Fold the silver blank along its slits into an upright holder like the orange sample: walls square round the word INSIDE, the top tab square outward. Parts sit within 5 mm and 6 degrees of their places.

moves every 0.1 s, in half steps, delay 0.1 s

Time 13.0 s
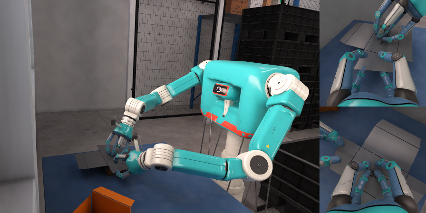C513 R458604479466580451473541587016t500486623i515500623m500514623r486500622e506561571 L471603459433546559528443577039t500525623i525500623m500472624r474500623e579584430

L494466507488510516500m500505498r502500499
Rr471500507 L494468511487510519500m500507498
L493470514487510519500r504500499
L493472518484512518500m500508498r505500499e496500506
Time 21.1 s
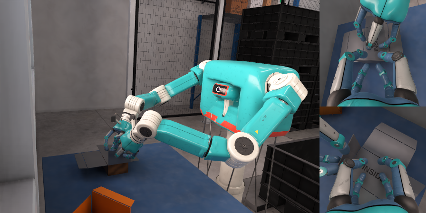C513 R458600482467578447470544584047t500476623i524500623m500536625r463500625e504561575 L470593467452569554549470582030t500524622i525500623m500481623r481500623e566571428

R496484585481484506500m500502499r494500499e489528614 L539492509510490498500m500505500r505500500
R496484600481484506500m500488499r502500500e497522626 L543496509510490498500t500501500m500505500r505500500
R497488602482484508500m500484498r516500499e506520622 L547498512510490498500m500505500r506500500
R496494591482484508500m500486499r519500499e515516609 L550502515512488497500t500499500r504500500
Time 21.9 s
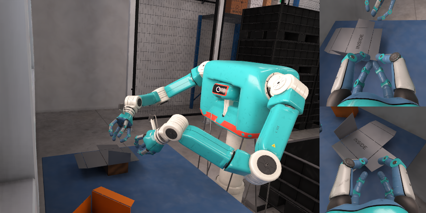C513 R456599515475557422447559561037t500476623i525500623m500525623r474500624e506570617 L489594473446563556534456583013t500519622i518500621m500492622r493500622e583582424

R498530521482486508500 L538530531511490500500t500497501i497500501
R498530505482486508500 L523532527510490498500t500496501i496500501
R499526492485486506500 L507532521510490498500t500495500i495500500
R496516482489490505500 L491532515510488498500t500494500i495500500
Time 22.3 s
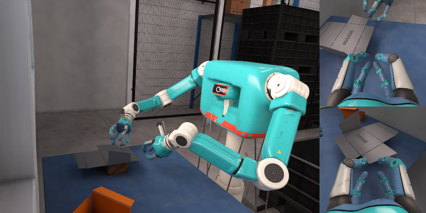C513 R456606518481545413438563546036t500476623i525500623m500525623r475500623e511575621 L495601479442560556527449582012t500516623i517500623m500491624r491500623e592590428

R498508475491494504500 L485528511510490498500t500494500i494500500
R499502472496496502500 L484518507510492498500t500495500i494500500
R499498472 L483508505508492499500t500495497i492500496m500508496r508500496
R498496475 L481502502504494498500t500498500i497500500m500500499r501500500e490506517
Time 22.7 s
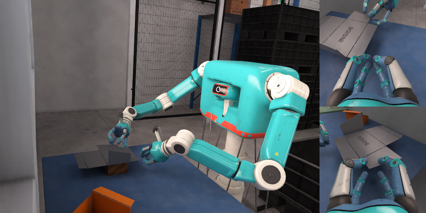C513 R455608512484540410435564540036t500476623i525500623m500525623r475500623e513579614 L492606481439556556520443579005t500510623i511500624m500491623r491500623e593593432

R497498484 L485498500502496499500i499500500m500499500r499500500
R499498494 L493498499t500500501
hold
hold
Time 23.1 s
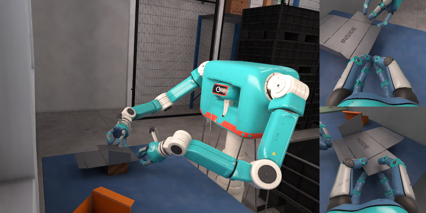C513 R454608510484541410435564540036t500476623i525500623m500525623r475500623e512578611 L489606481438556555518441579004t500509624i509500623m500491623r491500623e591593435

hold
hold
L503498501
L505496502
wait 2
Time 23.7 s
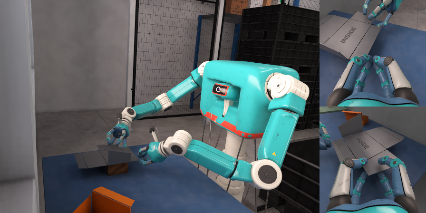C513 R454608510484541410435564540036t500476623i525500623m500525623r475500623e512578611 L489606482438556555518441579004t500509624i509500623m500491623r491500623e591594435

hold
Rt500505500i494500500m500495500r506500500
L500498500
Rt500506500m500495500r506500500
Rt500506500i494500500m500494500r506500500 L497498499
Rt500505500i494500500m500494500r506500500
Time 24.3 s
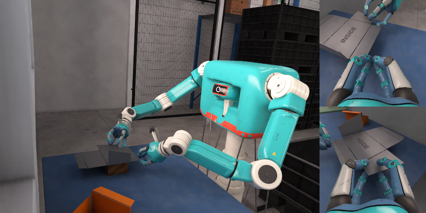C513 R454608510484541410435564541027t500480623i520500623m500521623r480500624e512578611 L489606481438556555518441579004t500509624i509500623m500491623r491500623e591593435

R500498500t500506500i494500500m500494500r506500500
Rt500506500i494500500m500494500r506500500 L500498500
R500496500t500506500i494500500m500494500r506500500 L499498498
R500496500498498501500t500500499i494500499m500494499r507500499
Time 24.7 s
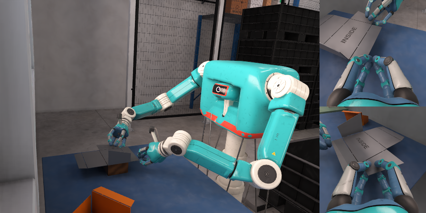C513 R454608510484541410435564540014t500487624i514500624m500514624r486500624e512578611 L489606481438556555518441579004t500509624i509500623m500491623r491500623e591593435

R503498501t500499499i493500499m500494499r507500499 L498496496
R512498503500502500500i497500499m500494499r507500499 L497496488
R525498507502504499500t500506497i489500494m500491495r510500494 L495496478
R536498506500506500500t500519489i472500479m500474481r526500480 L493496470
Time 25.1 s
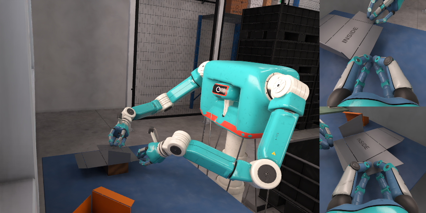C513 R455607510484540410434564540008t500488623i511500625m500509624r491500624e512579611 L488606480438556555518441579004t500509624i509500623m500491623r491500623e590593434

R542498506500508500500t500528479i460500461m500463463r537500461e507500536 L489496465
R549498502500508500500t500525480i460500459m500463461r538500459e507498536 L483498462
R552500499501508497500t500524479m500462459r539500457 L479500461
R554500494501508497500t500524478i461500458m500462457r540500454 L474500461i501500501
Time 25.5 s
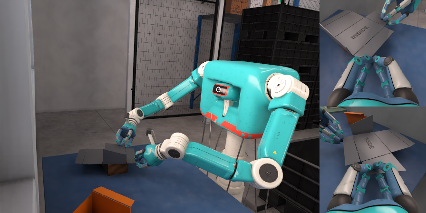C513 R463607511478539411436564543000t500494620i508500622m500508623r493500623e514579618 L486606473438556555518441579004t500509624i508500622m500491623r491500623e589591431

R551500491502506499500t500524479i461500459r539500455 L471500465
R545500487504506498500t500523480i462500460 L471498474
R539500485504506498500t500522481i462501461 L469498479i502500502
R530500484504504498500 L474498485i503500502
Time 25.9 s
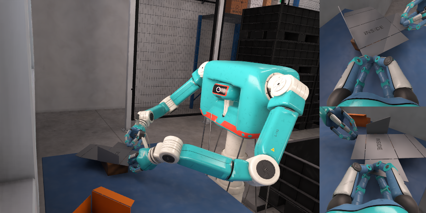C513 R473607509473539412439564547000t500495619i507500621m500508623r492500623e521586620 L480606465438556555518441579005t500509624i507500622m500491623r491500623e585587429

R523500488504502498500i462501462 L481498491
R514500492i463501462r539501454 L488498497i504500502
Ri463501463m499461456r539501454
Ri463501463m499461456r539501454 Li505500502
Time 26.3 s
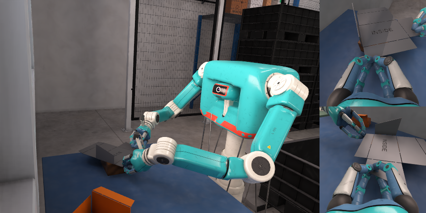C513 R478607506470539413441564549000t500495619i507500621m500508623r493500623e526591617 L475606463438556555518441579005t500509624i507500622m500490623r491500623e581585429

Ri463501464m499461456r539501454
Rt500517487i469501475m499467469r534501468 L501498502t500504499i510500502m500497499r496500500
Rt500506496i488501493m500486492r514501492 L506498499499500498500t500506499i513500502m500495499r495500500
Rt500499500i501500500m500501500r499500500 L512494497498500496500t500505500i514500502m500495500
Rt500498500i502500500m500502500r498500500 L514488496495498493500i511500502
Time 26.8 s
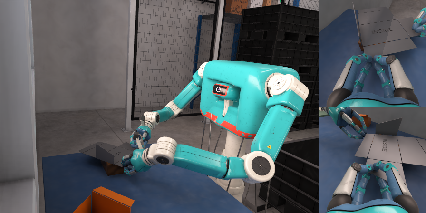C513 R478607506470539413441564549000t500495619i508500621m500508623r492500624e526591617 L476606463439556555517441579012t500513623i514500623m500488622r488500623e581585429

Rt500497500i503500500m500503499r497500499 L514480496494496492500i501500500
Rt500496500i504500500m500504499r496500499 L505470502494496492500i496500499r499500500
R501496502500500500500t500484503i512500501m500515500r484500499 L497464508494498492500i495500499
R502498504t500470502i521500501m500522500r478500499 L489464514492498492500i496500499
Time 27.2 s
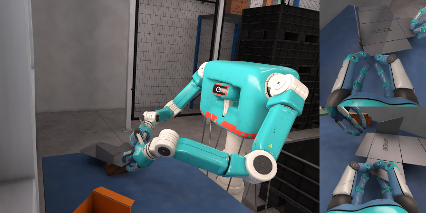C513 R478608506471540413441564549008t500491620i512500622m500512623r488500623e526590617 L478602462441562551512444582016t500515623i518500624m500485623r486500623e581583426

R499496507t500473502i522500501m500522500r478500500 L484470518491496491500e467482510
R492496517500496500500t500486501i516500501 L480478524493496490500
R481498526502492499500t500497501 L479488531494498492500
R466500537504488498500m500503500 L476496539492498492500
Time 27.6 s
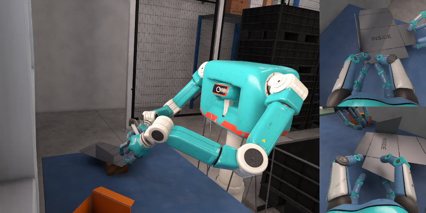C513 R477608509472540413440564548058t500463623i533500623m500534623r466500623e525589619 L474597466444569546506448585016t500515623i515500623m500485623r485500623e574579428

R453498547504486500500i502500500r499500500 L474498544492496492500
R442498552503488501500 L474496551493496490500
R439496549502490499500 L474494551493496490500
R436494539 L475494548492496492500
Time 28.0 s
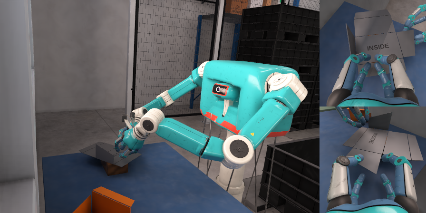C513 R466608518480543412436563545058t500464623i535500623m500536623r464500623e515576626 L468597476448575541501452588016t500515623i515500623m500485623r485500623e565575434

R436494528 L477498543492498492500
R431494522 L478504540494498492500
R427494517 L479508538495496493500
R436494513 L483510531496498495500
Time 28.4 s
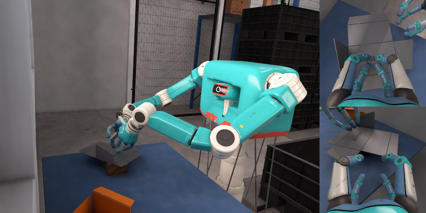C513 R451607525482543411436563544058t500464623i536500623m500536623r464500623e512574624 L463598485452580536496456590016t500515623i515500623m500485623r485500623e557570441

R451494508 L488510523
R474494505 L495506513
hold
hold
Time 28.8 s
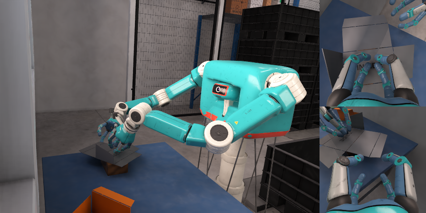C513 R442606526482543411436563543058t500464623i536500623m500536623r464500623e509573617 L460600489453581535495458591016t500515623i515500623m500485623r485500623e553568446

hold
R498498496t500504500i496500500m500497500r504500500 L502498499499500498500
R496498491t500505500i495500500m500496500r505500500 L503500501
R494498485t500505500i495500500m500496500 L503502503500502500500
R494498485501500502500t500505500i495500500m500496500r505500500 L503504503500504500500
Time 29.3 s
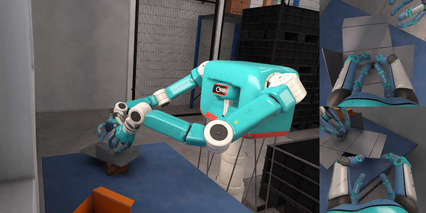C513 R441606525482543411436563544053t500467623i533500623m500534623r467500623e508573616 L460600489454582535494458591016t500515623i515500623m500485623r485500623e553568447

R493498484t500505500i495500500m500496500r505500500 L503504503
R492498482t500505500i495500500m500496500r505500500 L503504503e501508508
R488498479t500505500i495500500m500496500r505500500 L503510501
R490500476t500505500i495500500m500496500r505500500 L503514501
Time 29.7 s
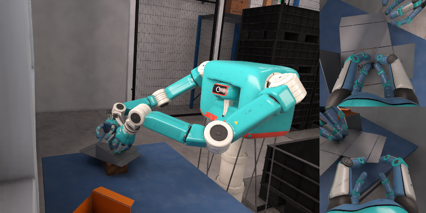C513 R439607522482543412436563544043t500473623i528500623m500529623r472500623e507573611 L461602490454582536496458591016t500515623i515500623m500485623r485500623e553569447

R491500475t500505500i495500500m500496500r505500500 L503518501
R492500477t500505500i495500500m500496500r505500500 L504526500r499500501
R493498484t500505500i495500500m500496500r505500500 L504530498r497500502
R493500488t500505500i495500500m500496500r505500500 L502532499m500494503r494500503
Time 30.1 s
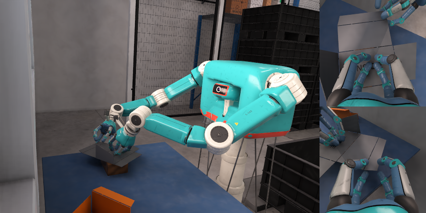C513 R437607516482543411436563544032t500479623i522500623m500525623r478500623e506572604 L461604490453581536497458591011t500515623i515500623m500490621r490500621e554570448

R495500493t500505500i495500500m500496500r505500500 Lm500491505r491500505
Rt500505500i495500500m500496500r505500500 Lm500489506r489500506
Rt500505500i495500500m500496500r505500500 Lm500487507r487500507
Rt500505500i494500500m500496500r505500500 Lm500486507r486500507
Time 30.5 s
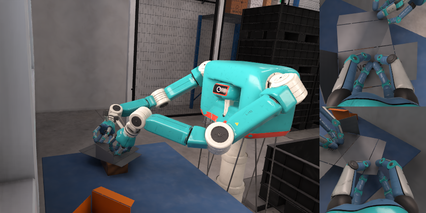C513 R437607515482543411436563544022t500485623i517500623m500521623r483500623e505571602 L461604490453581536497458591009t500515623i515500623m500492619r493500619e554570448

Rt500505500i494500500m500496500r505500500 Lm500484507r484500507
Rt500505500i494500500m500496501r505500500 Lm500483508r483500508
R496502500t500505500i494500500m500496501r506500500 Lm500481508r481500508
R494502501t500500499i494500500m500495500r504500500 Lm500480508r479500508
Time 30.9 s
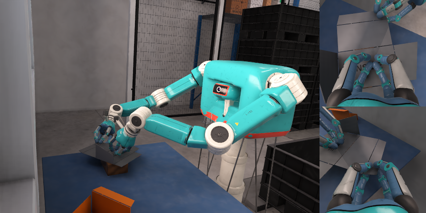C513 R437607515482543411436563544012t500491624i511500624m500516623r488500624e505571602 L461604490453581536497458591009t500515623i515500623m500492620r492500620e554570448

Rt500499499i499500499m500494499r501500499 Lm500478508r478500508
R496504500m500494499 Lm500477509r476500509
Rt500504498i492500496m500494497r509500496 Lm500475509r475500509
Rt500517490i473500482m500477484r527500482 Lm500474509r473500509
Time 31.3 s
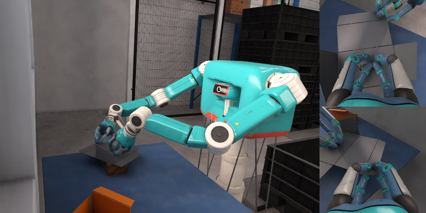C513 R436607515482542411435563543008t500491623i509500624m500512624r489500624e505571601 L461604490453581536497458591009t500515623i515500623m500492620r492500620e554570448

R497502499499500498500t500527479i460500463m500465467r539500464 Lm500473508r472500508
R497496499497500493500t500529474i456500452m500461458r542500454 L503530497m500472508r471500508
R498490501497500488500t500527475 Lm500471508r470500508
R500482500496500486500t500526477i458500453 L503530497m500470508r470500508
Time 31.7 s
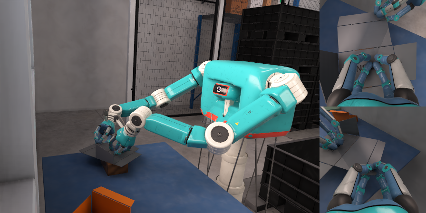C513 R436607515482541411437565542001t500496621i508500624m500510622r491500623e505571601 L461604490453581536497458591011t500515623i515500623m500490621r491500621e554570448

R501472497494500485500t500525478m500462460 Lm500469508r469500508
R505466496494500485500t500523480m500462459 Lr469500507
R508462492496500486500 L505532498m500469507r469500507
R513458490t500522481r543501452e488486518 Lm500469507r468500507
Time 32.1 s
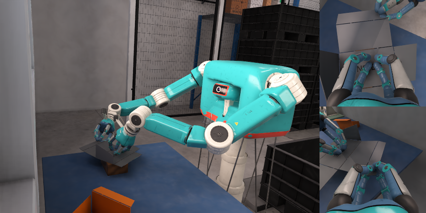C513 R437603515485538409442571539000t500498619i508500623m500509622r490500624e505571601 L461603490453581536497458591013t500515623i515500623m500488622r488500622e554569448

R516460486e490484522 Lm500469507
R521462484e490484522 Lm500469506r469500506
R524466481 Lr469500506
R528470479t500521482i458501452r543501451 Lm500469506
